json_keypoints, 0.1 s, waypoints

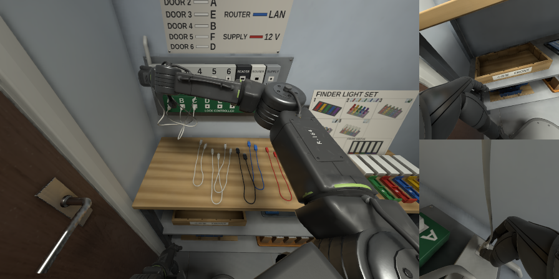R 729 -75 1153, 89 -41 -20, 42 91 0, 1, tips 14 29 103, 14 46 105, 6 38 53, -8 36 47, -18 35 43. L 263 18 662, -23 -32 -92, -97 13 20, 81, tips 13 10 103, 18 -89 104, 3 -90 105, -11 -90 102, -24 -88 86. Base. Head -24 40. Camera 125 -32 1326, 70 -31 -64, -41 -91 0
{"right": {"points": [622.5, -26.2, 1177.4, 725.1, -84.4, 1152.9, 733.7, -65.4, 1153.0], "thumb": [13.9, 28.6, 103.5], "index": [13.6, 46.5, 105.3], "middle": [5.7, 37.6, 52.8], "ring": [-8.4, 35.9, 47.2], "little": [-18.2, 34.7, 43.1]}, "left": {"points": [290.7, 56.6, 772.2, 214.1, 24.8, 672.0, 311.8, 11.5, 652.0], "thumb": [12.7, 10.3, 103.3], "index": [17.7, -89.0, 104.3], "middle": [3.3, -89.5, 105.3], "ring": [-10.5, -90.1, 102.1], "little": [-23.7, -87.9, 85.7]}, "base": [0.0, 0.0, 0.000], "head": [-0.420, 0.699]}

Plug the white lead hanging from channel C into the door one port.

{"right": {"points": [632.7, -33.7, 1175.1, 734.8, -92.1, 1149.1, 743.2, -73.9, 1149.1], "thumb": [17.1, 58.0, 89.0], "index": [19.8, 17.4, 88.4], "middle": [5.7, 37.1, 53.5], "ring": [-8.5, 35.7, 47.1], "little": [-17.9, 34.7, 43.0]}, "left": {"points": [292.9, 55.1, 771.5, 215.7, 23.8, 671.6, 313.2, 10.7, 650.9]}, "base": [0.3, -0.1, -0.001], "head": [-0.405, 0.703]}
